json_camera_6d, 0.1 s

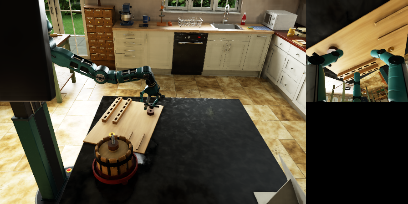R -38 15 1466, -27 80 53, -91 -4 -40, 80, tips 0 -48 153, 41 24 152, -42 24 152. Base. Camera 952, 2 -85 -53
{"arm": {"position": [-0.038, 0.015, 1.466], "rotation": [0.302, 0.597, -0.744, -0.914, -0.040, -0.403], "gripper": 0.080, "thumb": [0.000, -0.048, 0.153], "index": [0.041, 0.024, 0.152], "middle": [-0.042, 0.024, 0.152]}, "base": [0.000, 0.000, 0.000]}

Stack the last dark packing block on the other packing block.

{"arm": {"position": [-0.027, -0.005, 1.524], "rotation": [0.410, 0.546, -0.731, -0.897, 0.097, -0.431], "gripper": 0.080, "thumb": [0.000, -0.048, 0.153], "index": [0.042, 0.024, 0.152], "middle": [-0.042, 0.024, 0.152]}, "base": [0.000, 0.000, 0.000]}
